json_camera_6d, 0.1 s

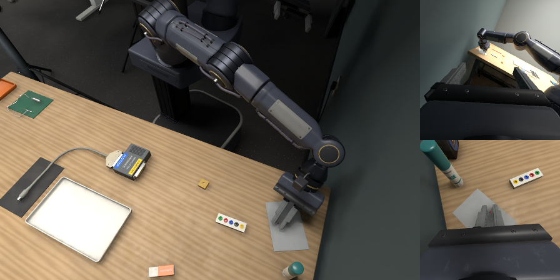R 182 214 669, -42 85 32, -76 -52 38, 13. L 286 -409 879, -17 85 -50, -94 -29 -17, 110. Camera 695, -2 -57 -82
{"right": {"position": [0.182, 0.214, 0.669], "rotation": [-0.489, 0.082, -0.868, -0.763, -0.522, 0.381], "gripper": 0.013}, "left": {"position": [0.286, -0.409, 0.879], "rotation": [0.292, -0.439, -0.850, -0.941, -0.290, -0.173], "gripper": 0.110}}

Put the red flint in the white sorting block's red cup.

{"right": {"position": [0.182, 0.215, 0.670], "rotation": [-0.490, 0.083, -0.868, -0.763, -0.522, 0.381], "gripper": 0.007}, "left": {"position": [0.286, -0.409, 0.879], "rotation": [0.291, -0.439, -0.850, -0.941, -0.290, -0.173], "gripper": 0.110}}
